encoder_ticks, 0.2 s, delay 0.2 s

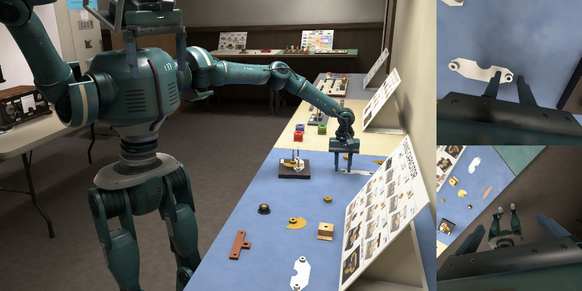R joints 152 27 -121 89 -38 97 -131, 393 -138 510, 0 0 -100, 0 -100 0, 110. L joints 76 71 -122 45 -56 56 87, 365 674 13, 2 -1 -100, -85 -53 -1, 35. Torso joints 493. Base. Camera 1123 -587 631, -72 60 -34, 65 76 -4
3779,2355,673,3056,1619,3153,562,110,2913,2856,658,2560,1408,2681,3035,35,493,0,0,2048

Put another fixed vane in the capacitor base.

3779,2354,674,3055,1619,3153,563,110,2909,2853,659,2556,1411,2681,3032,2,493,0,0,2048
